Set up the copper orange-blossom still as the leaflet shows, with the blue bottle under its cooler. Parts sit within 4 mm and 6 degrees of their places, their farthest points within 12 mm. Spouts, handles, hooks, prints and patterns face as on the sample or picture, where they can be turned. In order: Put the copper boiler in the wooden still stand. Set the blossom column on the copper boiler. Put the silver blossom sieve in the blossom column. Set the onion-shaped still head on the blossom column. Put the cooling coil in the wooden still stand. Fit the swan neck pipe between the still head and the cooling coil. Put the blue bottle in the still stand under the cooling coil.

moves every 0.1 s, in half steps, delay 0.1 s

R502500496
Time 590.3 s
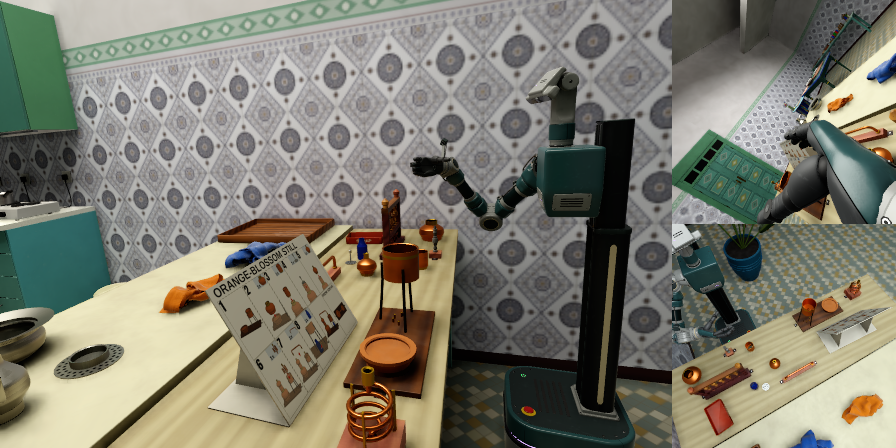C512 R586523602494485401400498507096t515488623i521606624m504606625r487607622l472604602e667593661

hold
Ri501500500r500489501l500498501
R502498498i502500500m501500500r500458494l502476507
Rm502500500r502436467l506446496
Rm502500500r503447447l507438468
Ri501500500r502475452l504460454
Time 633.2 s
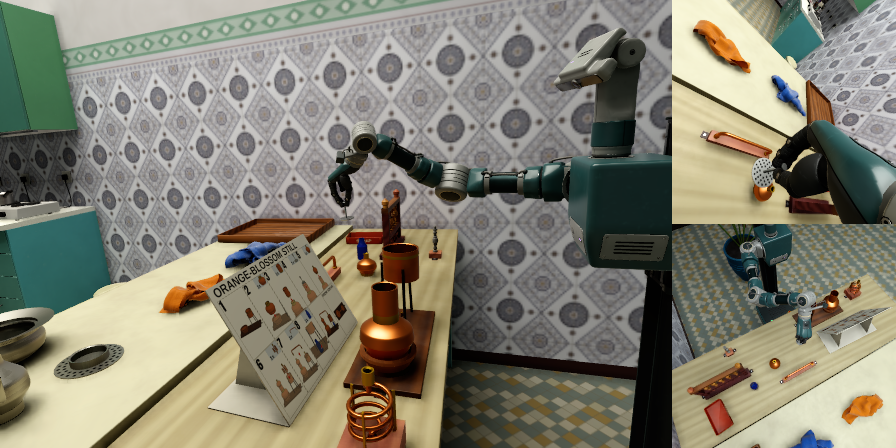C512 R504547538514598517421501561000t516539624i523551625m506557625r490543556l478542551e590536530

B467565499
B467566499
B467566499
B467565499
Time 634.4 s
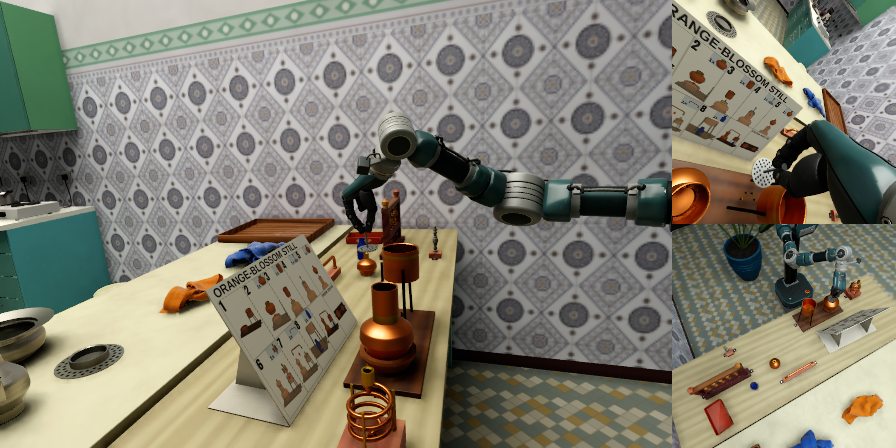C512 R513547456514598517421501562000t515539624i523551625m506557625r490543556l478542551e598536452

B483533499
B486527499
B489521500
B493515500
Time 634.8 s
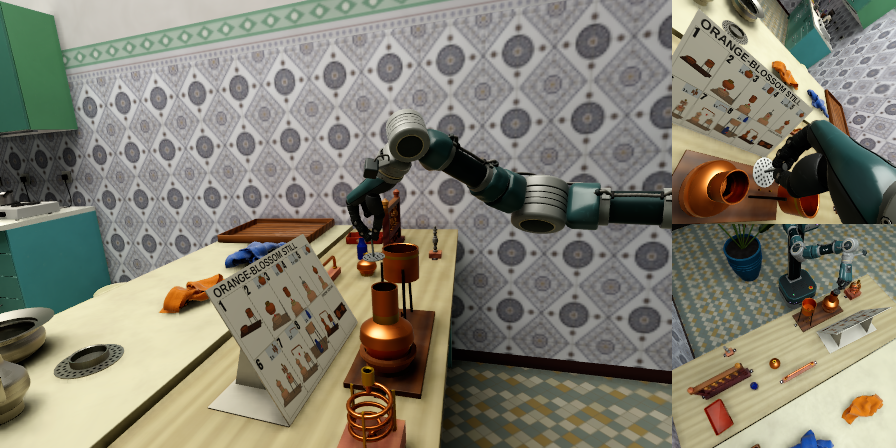C512 R515547440514598517422501562000t515539624i523551625m505557625r490543556l478542551e600536435

B496509500
hold
hold
hold
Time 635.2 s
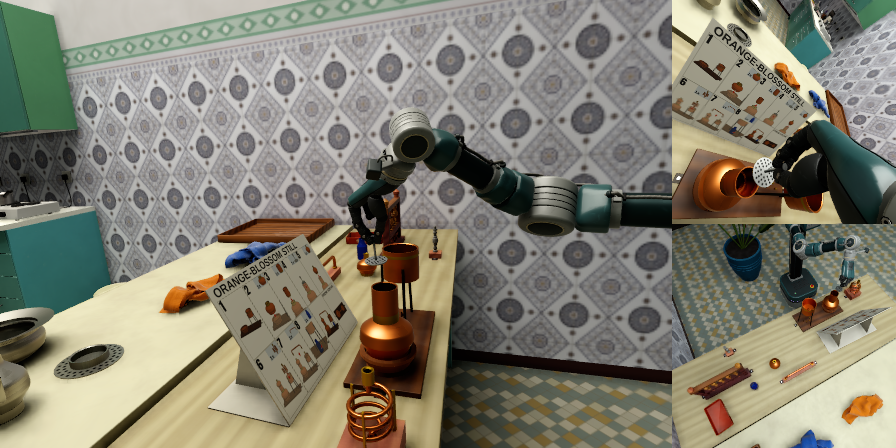C512 R515547435514598517422501562000t515539624i523551625m505557625r490543556l478542551e600536431

hold
hold
R510508495500500504500
R518522498501498508500
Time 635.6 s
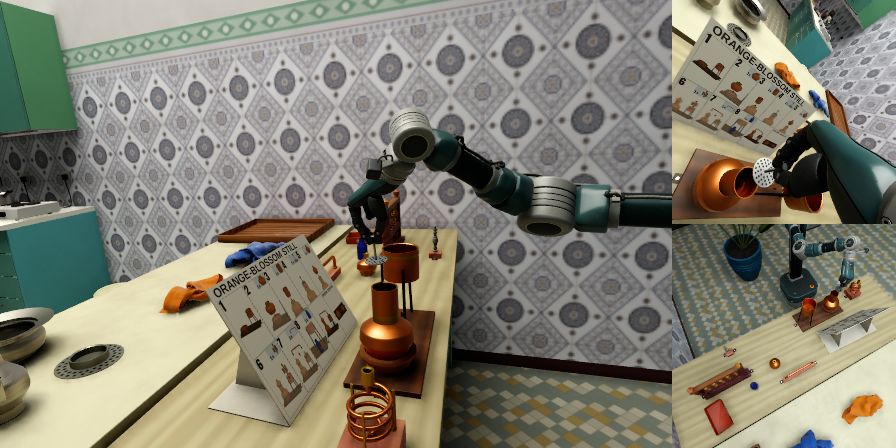C512 R515547436514598516422501562000t515539624i523551625m505557625r490543556l478542551e600536431

R526534501499498512500t498514494i499498499
R526536499499498512500
R518532496501498508500
R508524495
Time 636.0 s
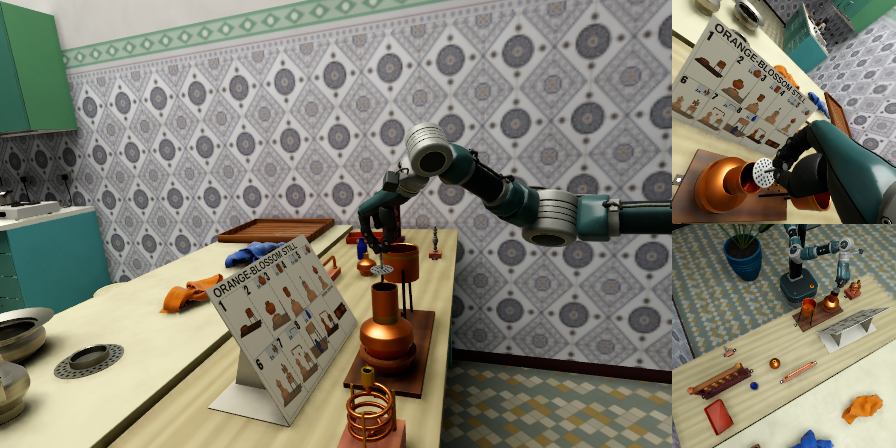C512 R519553436506598517421495561000t515539624i523551624m505557625r490543556l478542551e606544437

R502514496
hold
hold
hold
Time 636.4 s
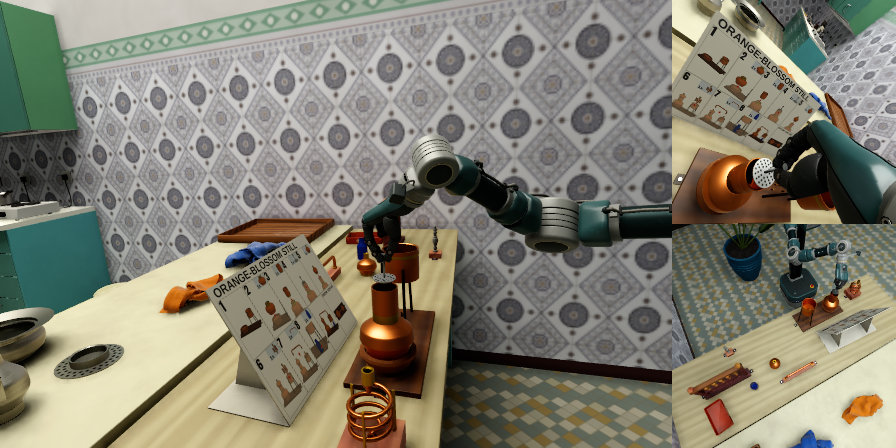C512 R520556436505598517421494561000t515539623i523551624m505557625r490543556l478542551e607547438

hold
hold
R502498500
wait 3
R500510498494500501500
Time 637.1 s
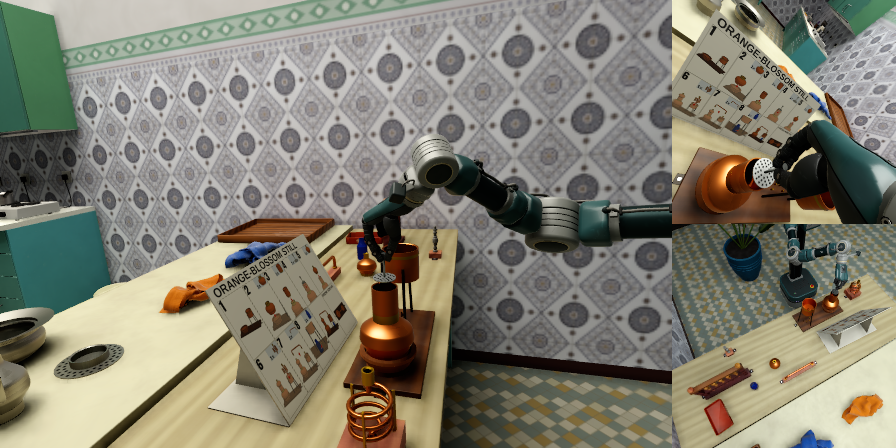C512 R520556436505598517421494561000t515539623i523551624m505557625r490543556l478542551e607547438

R498522500488500499500
R500528500t497514495
R502526498
R502526498
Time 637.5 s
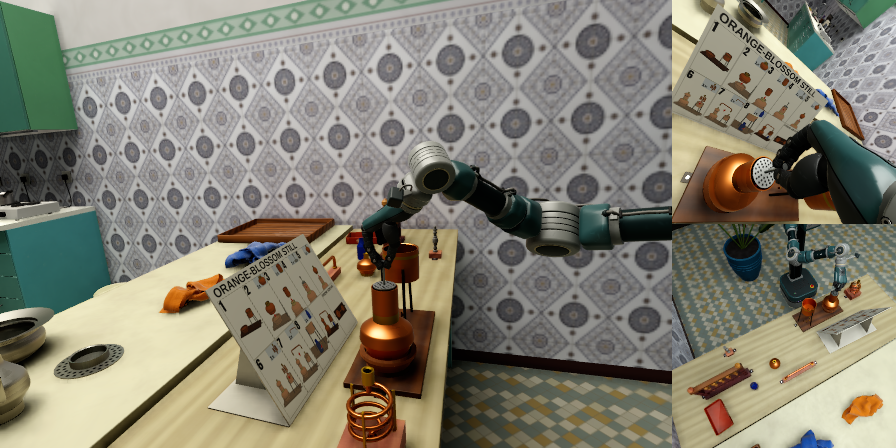C512 R520561436505599511421497561000t514539624i523551624m505557625r490543556l478542551e608549438

R502530498t498512496i500499500m501489495
R502532496t497509497m501491496
R502530498
R502528498
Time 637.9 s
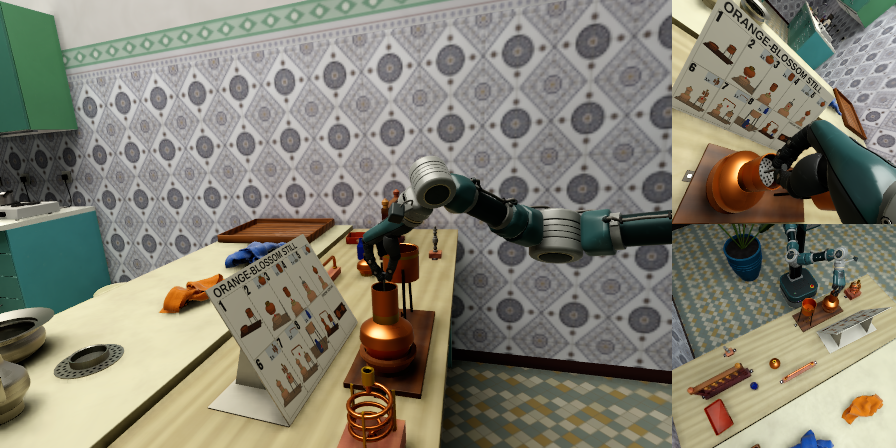C512 R520568436505599512421497561001t514538624i523550625m506557625r490543556l478542551e609553438

R500526498
R500522496
R502518498t499511496
R502508498
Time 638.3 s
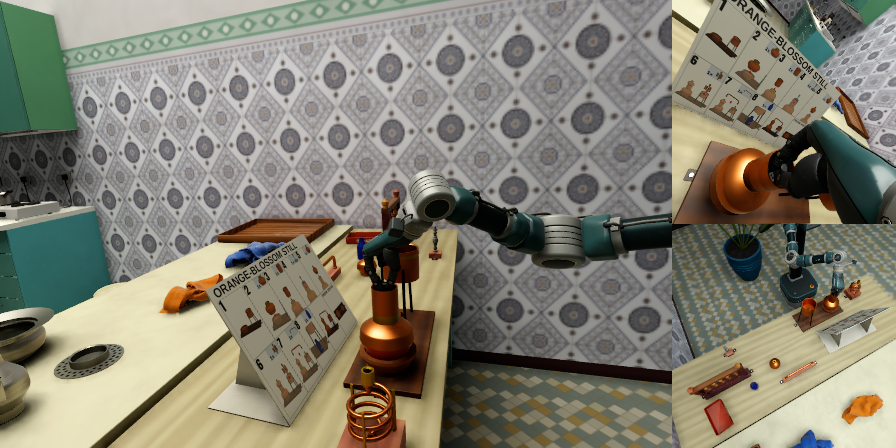C512 R519573436505599512421497561001t513538624i523550625m506557625r490543556l478542551e610557438

hold
Rt500513496m499489495
Rt500514495m499488494
Rt500512496i500499500m500491496
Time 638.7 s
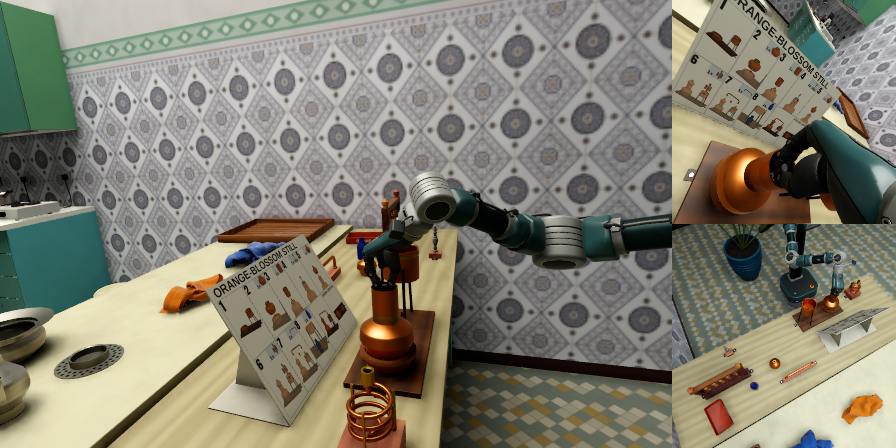C512 R519573436505599512421497561001t513538624i523550625m505557625r490543556l478542551e611557438

Rt500504499m501497499
Rt500499500i500501500m501501500
R502500498t500498500m500501500
R502498498t500498500i500503500m500502500
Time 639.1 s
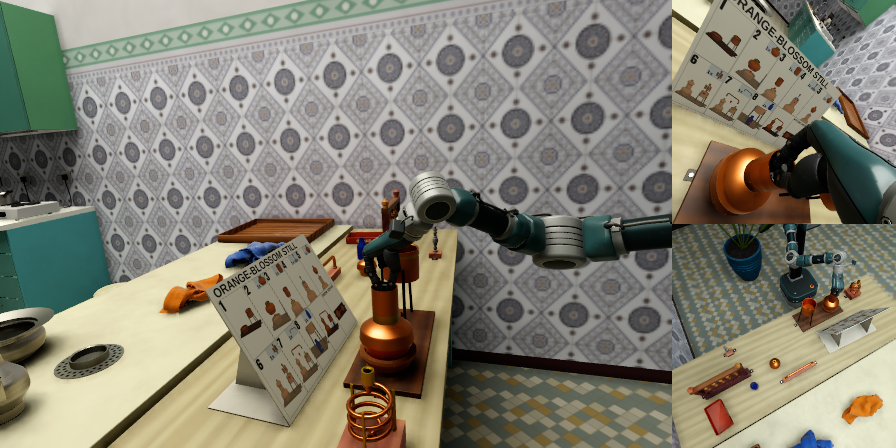C512 R520573436505599512421497561003t513536624i523550625m506558625r490543556l478542551e611557438

R504486500498500500500t500498500i500503500m500503500
R507472505498502502500t500495500i501510501m500507500r500499501l500499501
R517464524497508508500t501489500i500515501m500511500r500499504l500500503e516486520
R527464547491514513500t501485500i500519501m500515500l500499504
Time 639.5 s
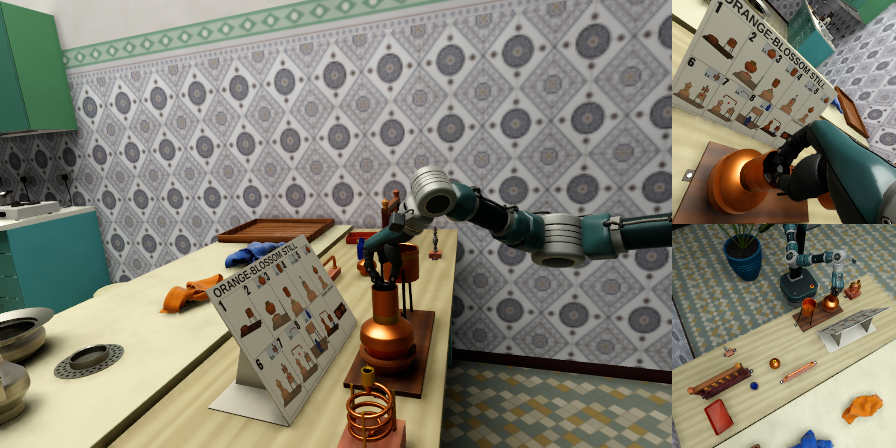C512 R520570438504599511421497562012t513532624i524557625m506563625r490542557l478542552e611556439

R540466572488520519500t501483500i500518500m500517500r500499507l501498506
R545466586486524522500t501482500i500519500m500517500l501497504
R548464589486526522500t501481500i500519500m500518500r500499505l500499502
R546462588486526524500t500481500i500519500m500518500l500500502
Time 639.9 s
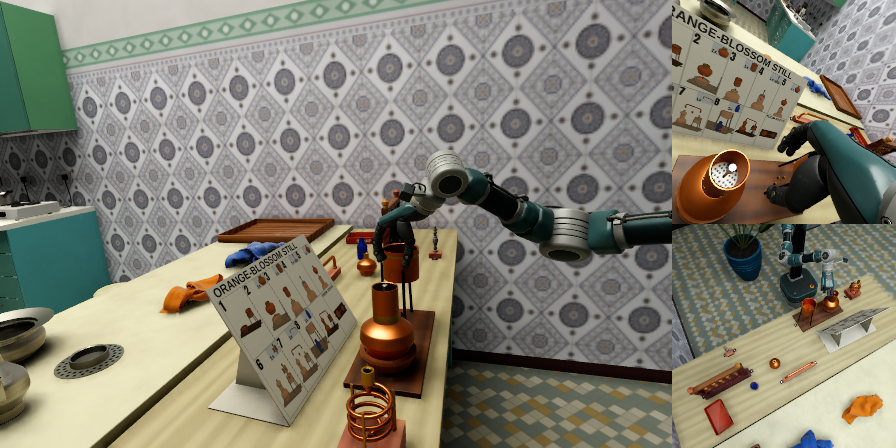C512 R528563454491600502433492574054t515512625i524580626m506583625r490541564l479539558e620556447

R545464586486526524500t500484500i500517500m500516500
R545468582488524521500m500509500e549498529
R535474563492518515500e541496522
R525482542493512511500e526496513
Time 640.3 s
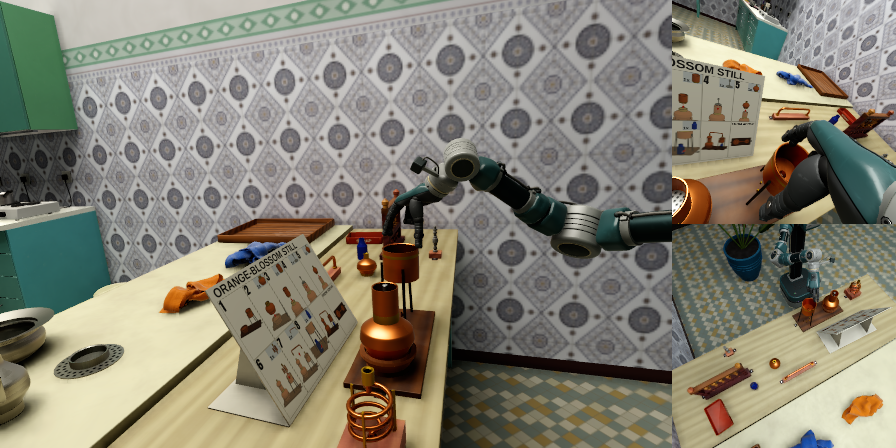C512 R537556472475597496449490585092t515494625i524600626m506600626r490540566l478540559e631556454

R512490519497508506500l501499500
R505496506
hold
hold
B502498500
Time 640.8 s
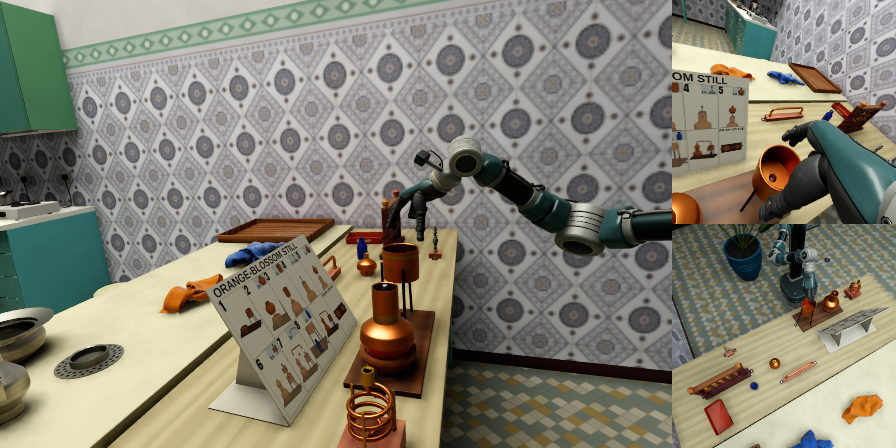C512 R539554476471596495453490588092t515493625i524600626m506600626r490540566l479539559e635556456

B507492500
B514483500
B522475500
B528467500
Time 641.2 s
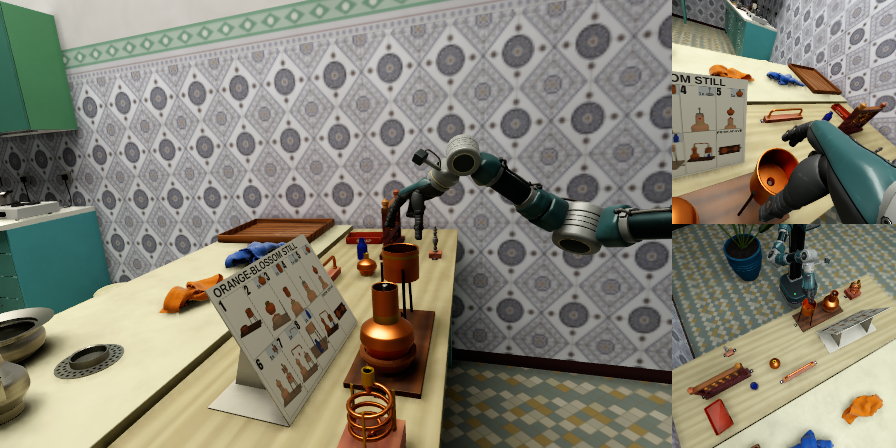C512 R538554479471596495453490588092t515493625i524600626m506600626r490540566l479539559e633556459

B534461500
B538456500
B541453500
B542451500
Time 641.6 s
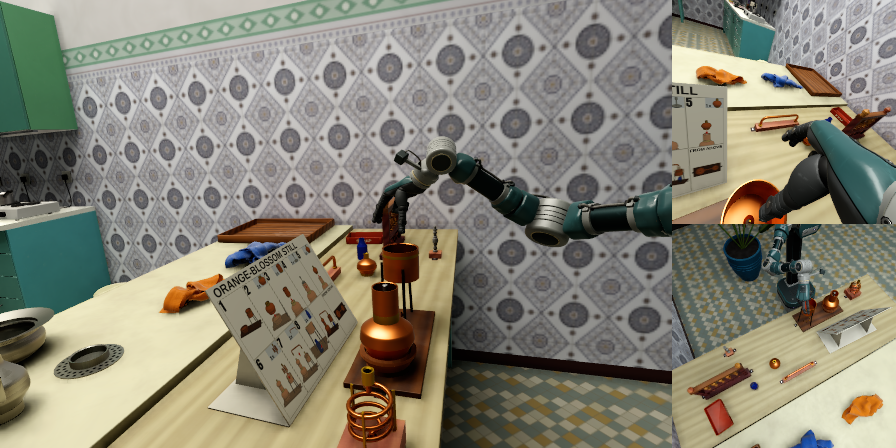C512 R531554500471596495453490588092t515493625i524600626m506600626r490540566l479539559e627556479

B542451500
B541452500
B538455500
B534459500
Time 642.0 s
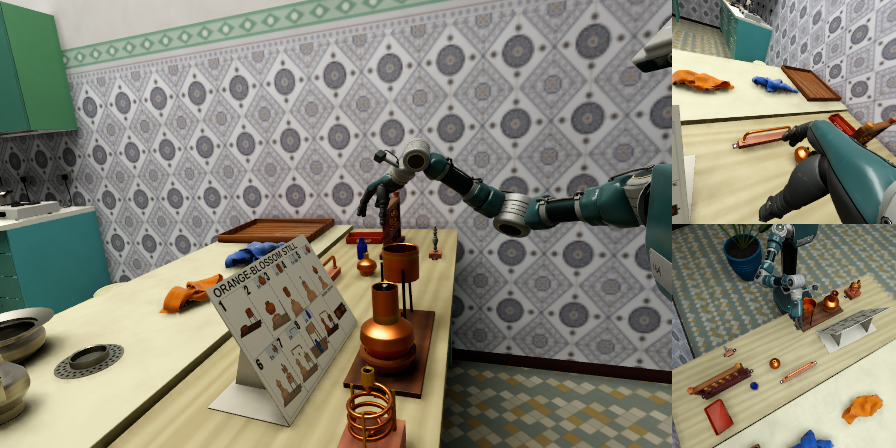C512 R522554526471596495453490588092t515494625i524600626m506600626r490540566l479539559e618556505

B530465500
B524472500
B517481500
B509489500
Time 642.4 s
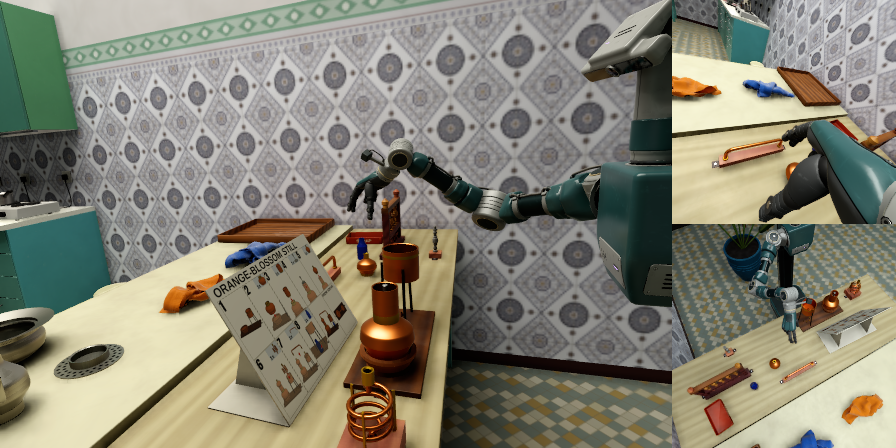C512 R515554545471596495453490588092t515494625i524600626m506600626r490540566l479539559e611556525

hold
hold
hold
hold
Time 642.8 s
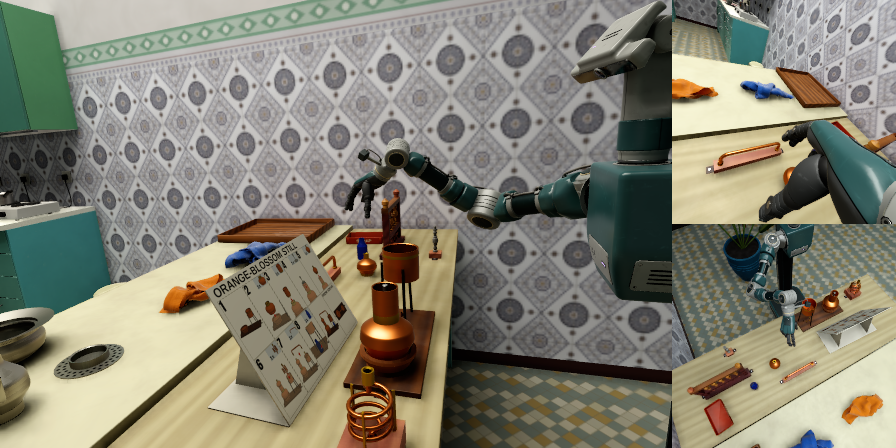C512 R515554548471596495453490588092t515494625i524600626m506600626r490540566l479539559e610556528

hold
hold
hold
hold
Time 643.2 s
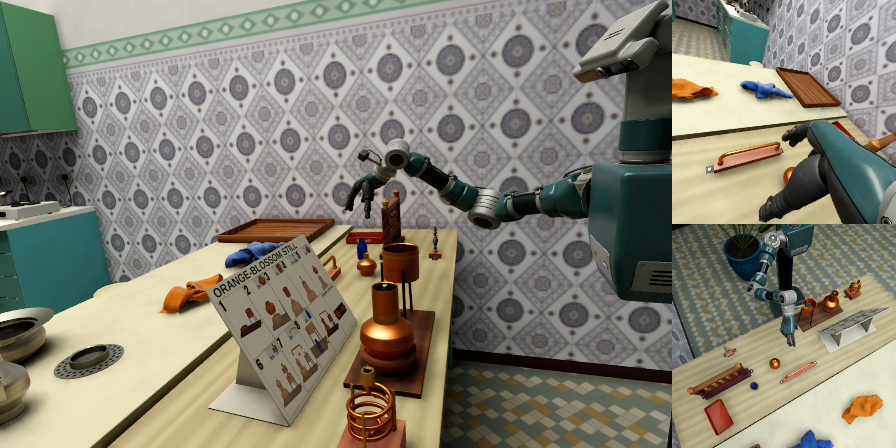C512 R514554548471596495453490588092t515494625i524600626m506600626r490540566l479539559e610556528

R507510509498506504500
R514526523497512508500
R524544540495518511500
R530554551494524515500
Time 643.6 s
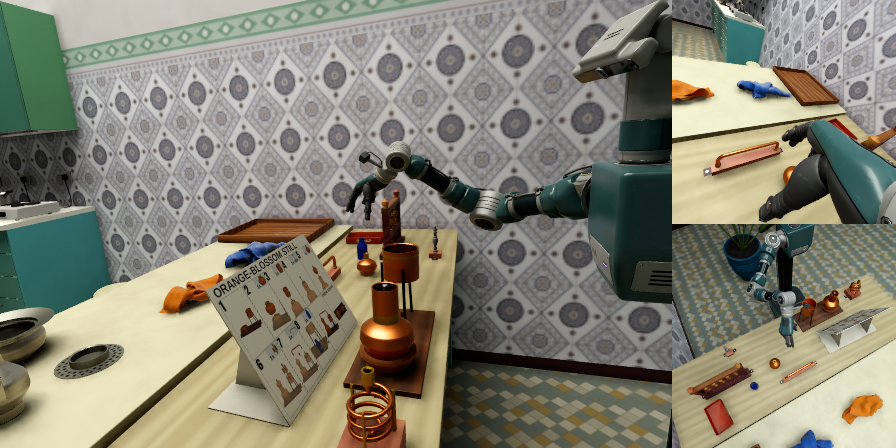C512 R515557551468595495457490590092t515494625i524600626m506600626r490540566l479539559e613558529

R532560557492528517500
R532564557492528519500
R532564557494528519500
R532564555494528517500
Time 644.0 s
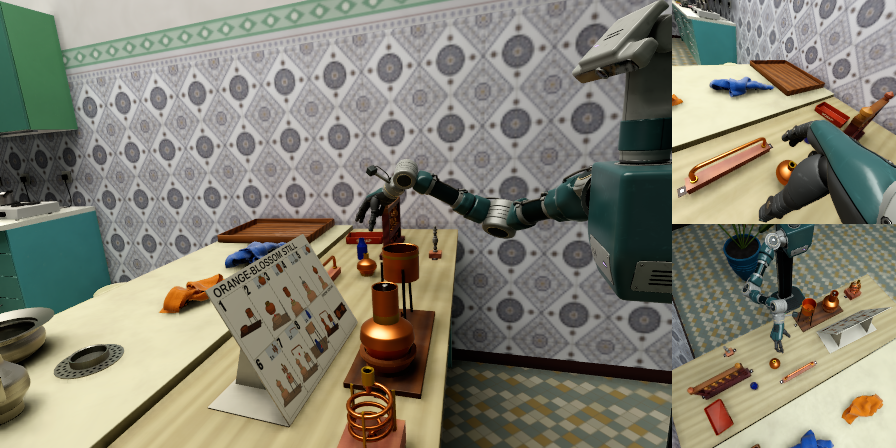C512 R522571565455589498478492597092t515494625i524600626m506600626r490540566l479539559e626567529

R532564557492528517500
R532564557492528517500e536522496
R532562553494528517500
R529556549494526515500
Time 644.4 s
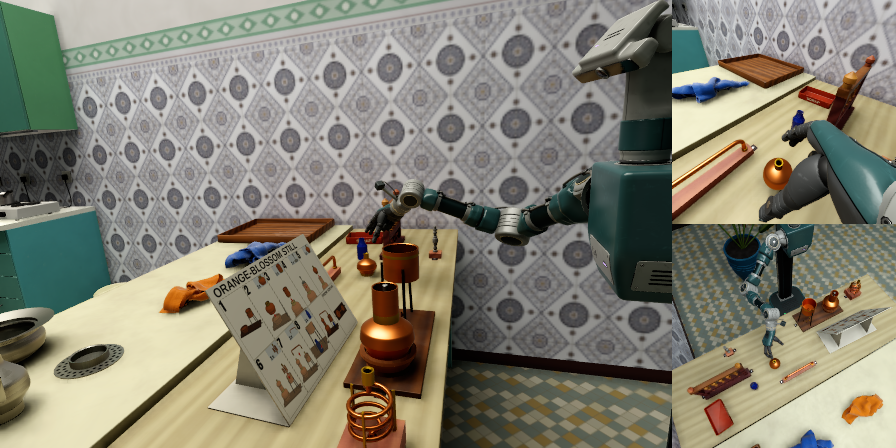C512 R528583576445584502497495600092t515494625i524600626m506600626r490540566l479539559e632571529

R522544538495520513500
R515528525497514508500
R509514511
R502502502500502502500
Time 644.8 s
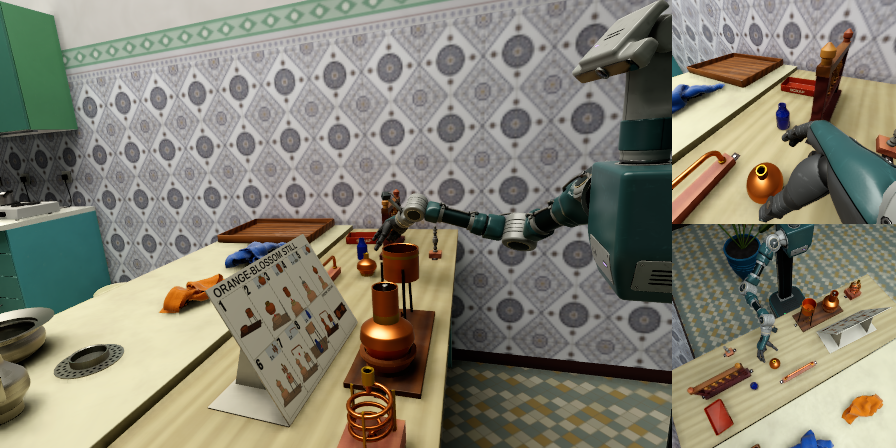C512 R532593585439579508512500599092t515494625i524600626m506600626r490540566l479539559e635575527

hold
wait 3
R502498496
hold
hold
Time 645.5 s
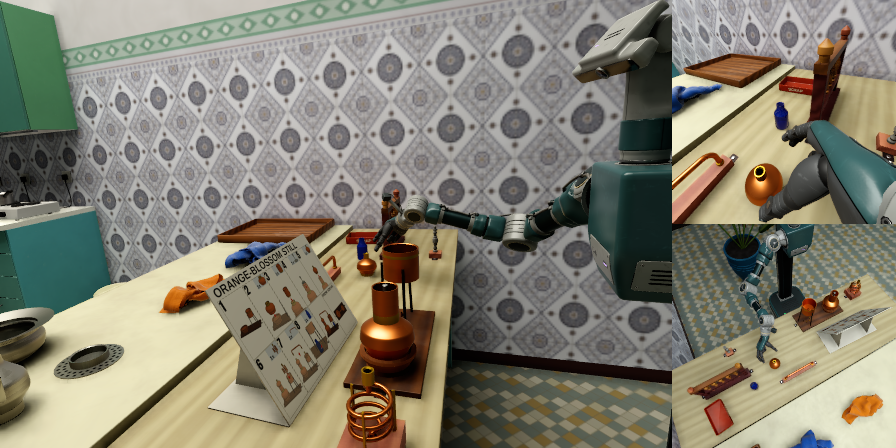C512 R533594585438578508513500599092t515494625i524600626m506600626r490540566l479539559e635576527

hold
R494512497
R486530498
R478546500
R476554501
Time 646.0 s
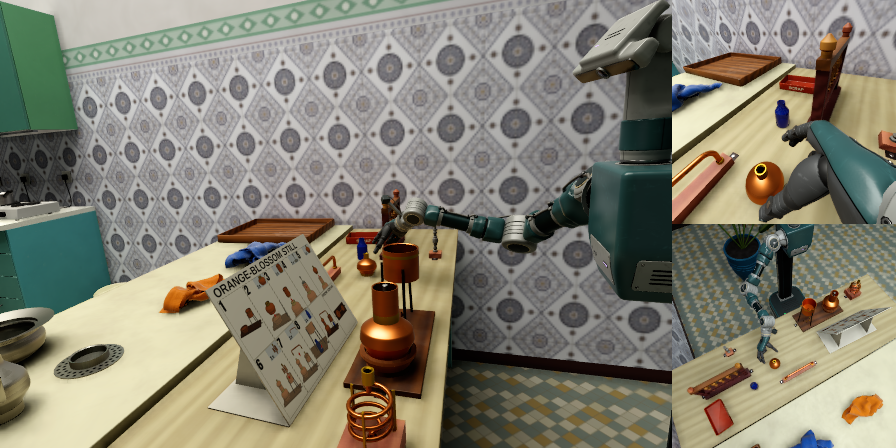C512 R531597585438578508513500599092t515494625i524600626m506600626r490540566l479539559e634577526

R474556501
R474554501
R478544500
R484532498
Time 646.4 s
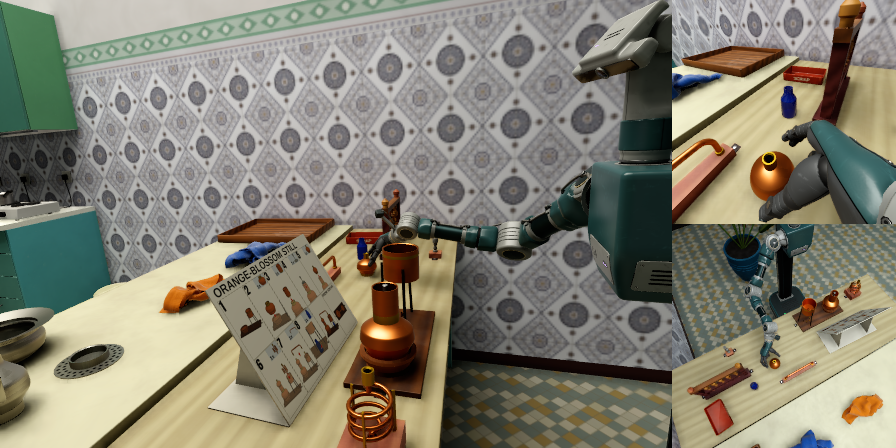C512 R526609586438578508513500599092t515494625i524600626m506600626r490540566l479539559e628581523

R492516499
hold
hold
hold
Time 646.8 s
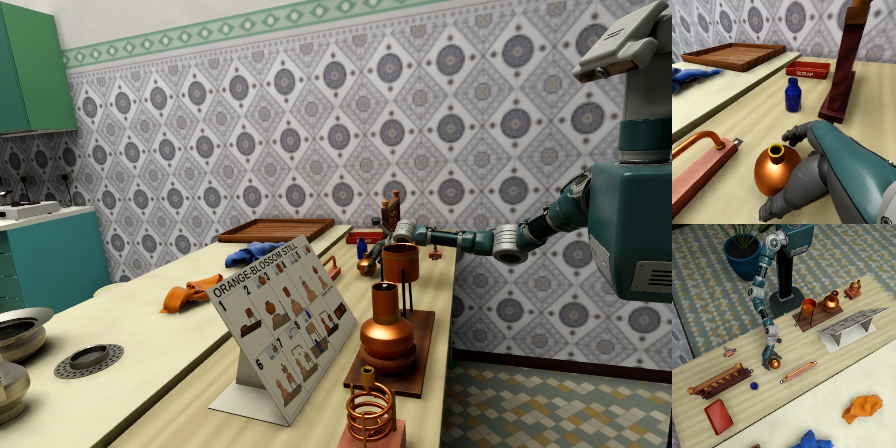C512 R523614586438578508513500599092t515494625i524600626m506600626r490540566l479539559e625582521

Rt500503500i500496500m500496500
hold
Rt500503500m500496500
Rt500503500i500497500m500496500
Rt500503500m500496500
Ri500497500m500496500
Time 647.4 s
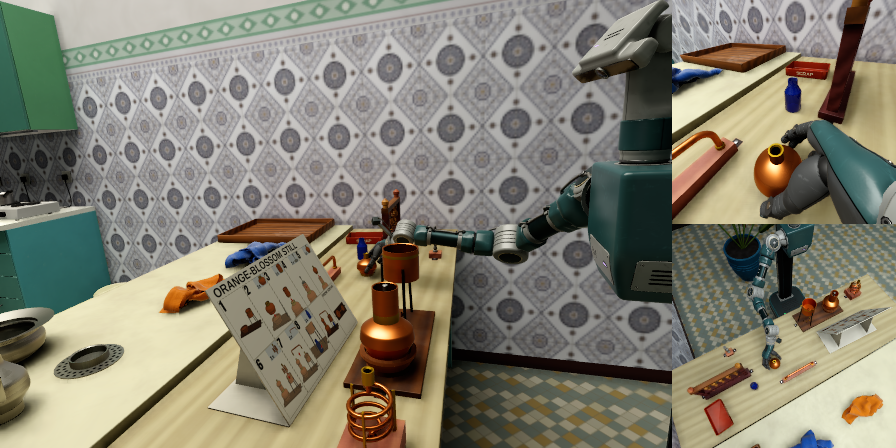C512 R523614586438578508513500599084t515497625i524596626m506596626r490540566l479539559e625582521

Rt500503500i500497500m500496500
Rm500495500
Rt500503500i500498500m500495500
Ri500498500m500495500
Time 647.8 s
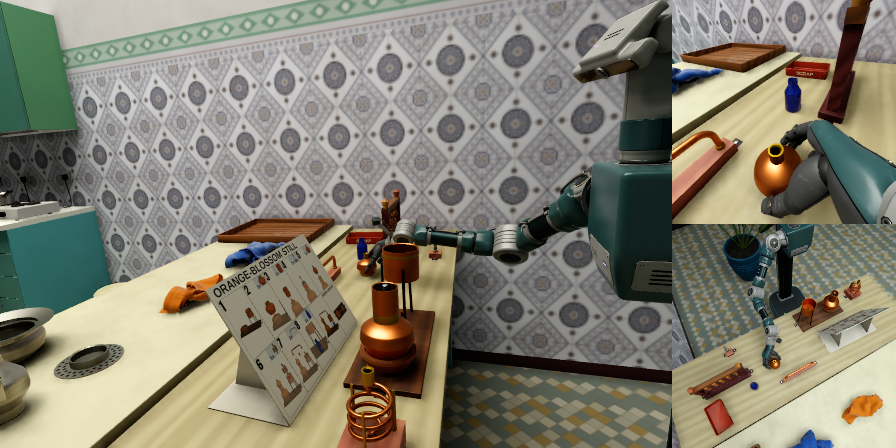C512 R523614586438578508513500599076t515501625i524592626m506591626r490540566l479539559e625582521

Rt500502500i500497500m500500499
Rt500497500m500501500
Ri500498500
Ri500497499
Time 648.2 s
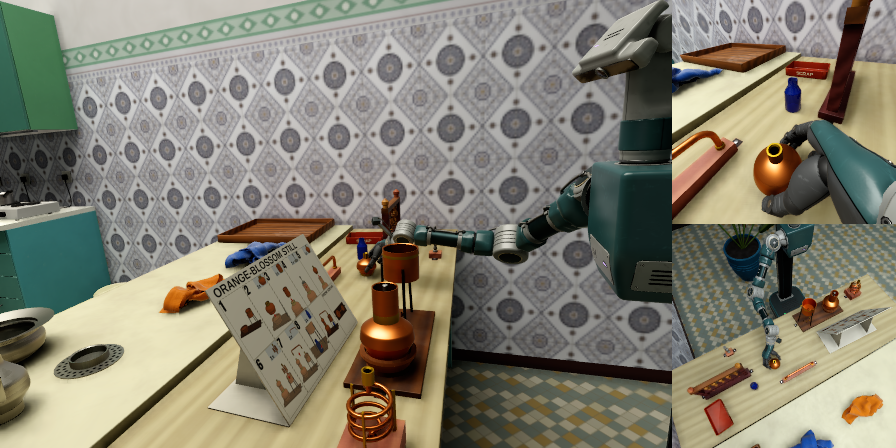C512 R523614586438578508513500599072t515502625i524589626m506589625r490540566l479539559e625582521

Rt500498500
Rt500498500i500497500
R502498496i500494500
Rt500498500
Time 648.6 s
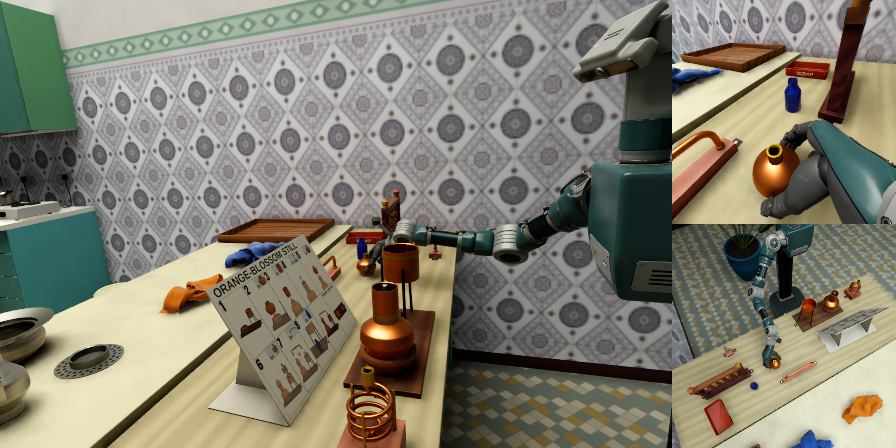C512 R523614586438578508513500599075t515498625i524587625m506589626r490540566l479539559e625582521

Ri500495500
Rt500504501i500498500m500498500
Rt501518502i500493500m500492499r500500498l500501498
Rt501530501i499487499m500486498r500500497l500500497
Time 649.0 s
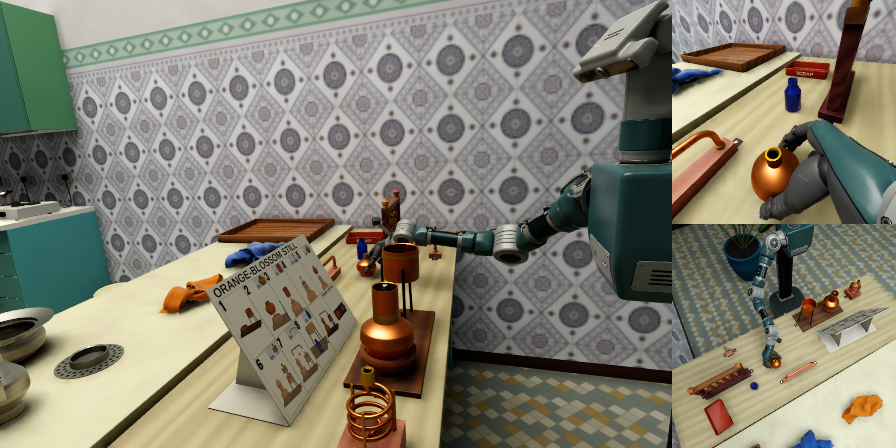C512 R523614586438578508513500599075t515496625i524582625m506589626r490540566l479539559e625582521

R502488498t501533499i499484498m500486497e499490508
R502472496t501531498i498481497m500488498r500500497l501500497
R500456482500496500500i498480497r500500497
R500450458500490500500l501501498
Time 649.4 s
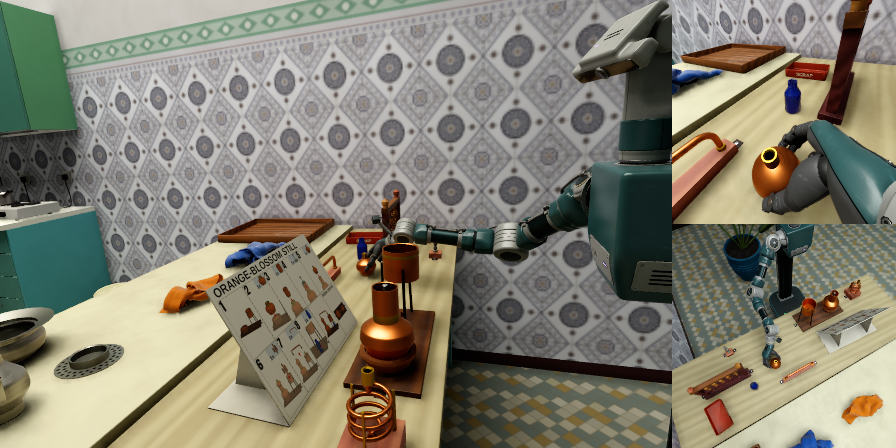C512 R523611586438578508513500599064t514503626i525582626m506583625r490540563l479539556e626581522

R501446438500484500500t503528498m500489498r500500497l500500498
R500442422500480500500
R499440412500478500500i497481497r499501497l500500498
R498440410500478500500
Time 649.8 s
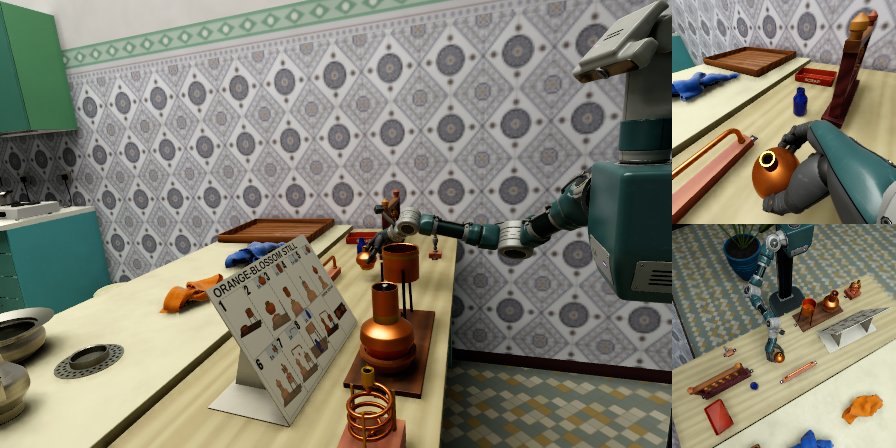C512 R523600574438578502503500600064t514503625i525581626m506582625r491540559l479539554e631580524

R498440410500478500500e517486512
R498438410500478500500t504529498r500501499l500501499
R498438410498476500500
R498438410498476500500
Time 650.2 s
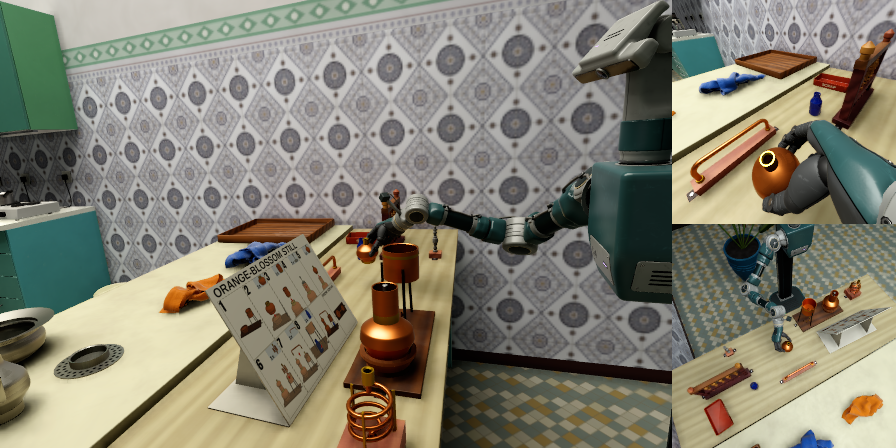C512 R522588555438578493487499599064t514503625i524581625m506582625r490541557l479540552e634578526

R498438410500478500500t502529498r500501499l500501499
R498438410500478500500
R498438410500476500500
R498438410500476500500e476482505
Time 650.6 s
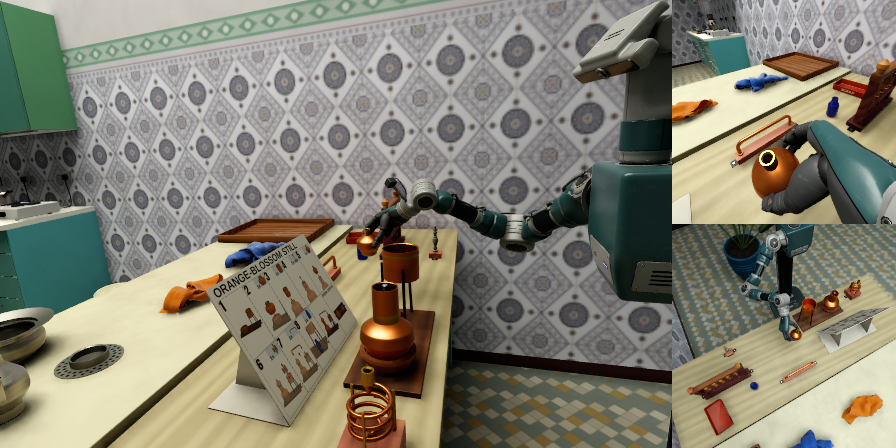C512 R522575536440578482472500596064t515503625i524581625m505581625r490542556l478541551e632576527

R498438410498478500500
R498438410498478500500
R498442408500476500500
R498444408500476500500
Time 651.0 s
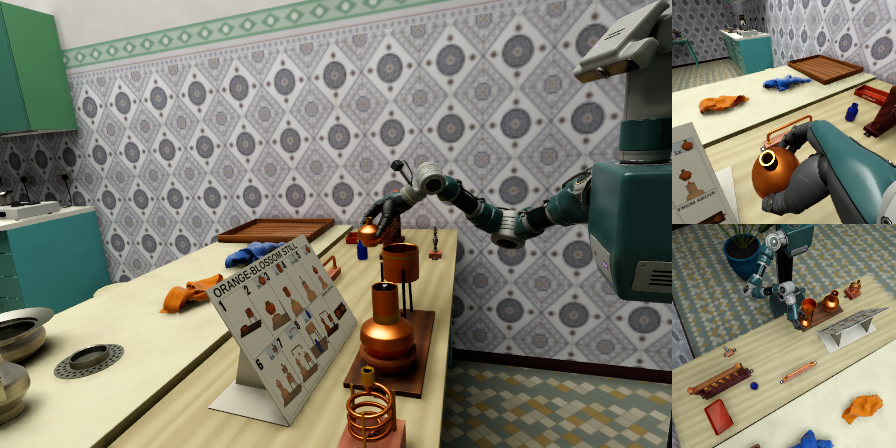C512 R521562517444578472456500590064t515503625i524581625m505581625r490542556l478541551e625572527

R498452404500476500500
R497466398500476500500
R497482394500474500500
R497492394500474500500e460500480
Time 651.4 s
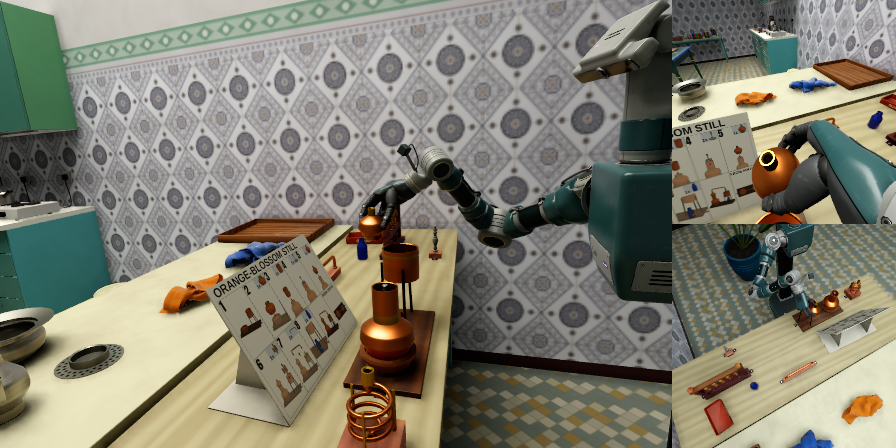C512 R521552494450578462439500580064t515503625i524581625m505581625r490542556l478541551e612570523

R499498394500474500500
R499504392500474500500
R499510392498474500500
R497514394498472500500
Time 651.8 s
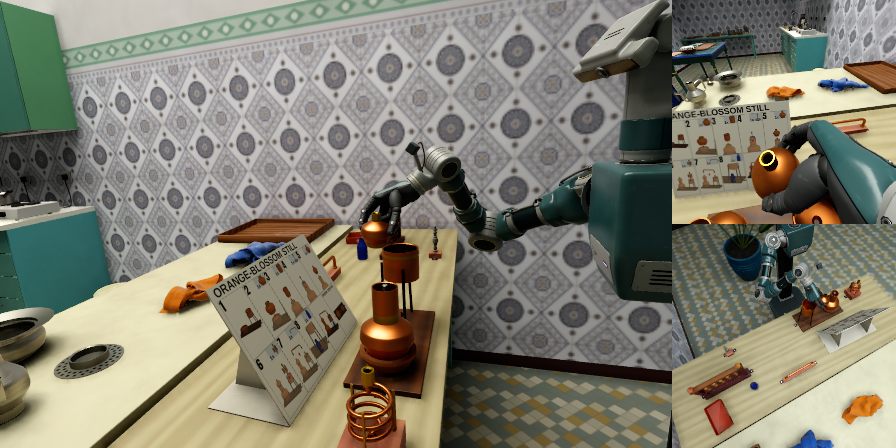C512 R520552474457578454427500568064t515503625i524581625m505581625r490542556l478541551e605571519

R497516394500474500500
R497518394500474500500
R498516402500476500500
R499514418500480500500
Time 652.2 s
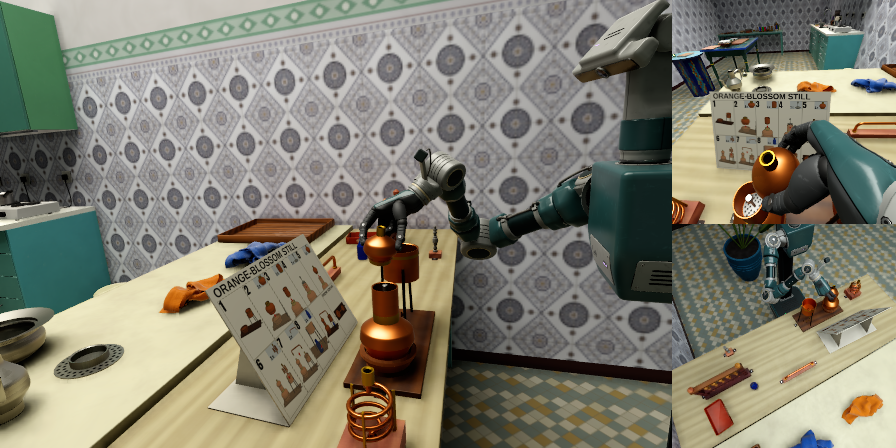C512 R520556448468578446414501551064t515503625i524581625m505581625r490542556l478541551e594575509

R500514444500486500500
R501520470e499508494
R501520488m501491499r500501499
hold
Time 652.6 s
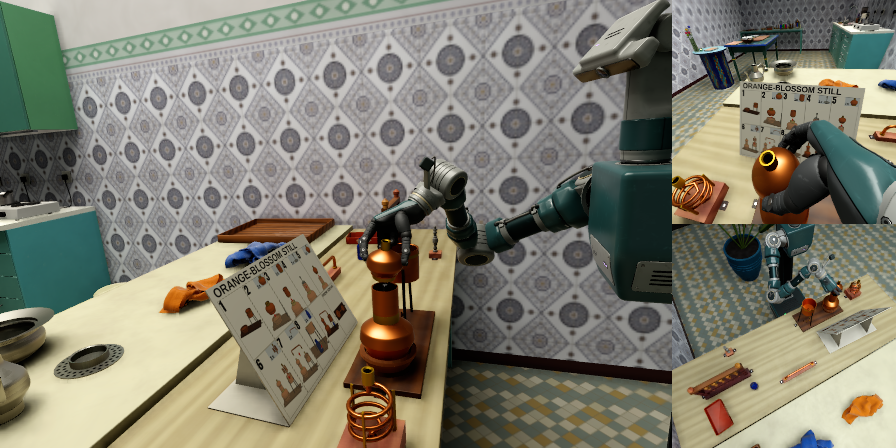C512 R520560438473578443410501544064t515503625i524581625m505582625r490542556l478541551e593576506

R502502498500498500500
hold
hold
R498502504491502495500
